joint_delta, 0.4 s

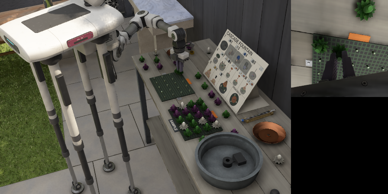R joints -26 96 83 125 81 92 80, 548 -237 891, -1 0 -100, 0 -100 0, 12. Torso joints 573. Base. Camera -568 -1480 1959, 45 66 -60, 78 -62 -10

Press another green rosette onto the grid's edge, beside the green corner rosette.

R499498505502505497500488 B500500500
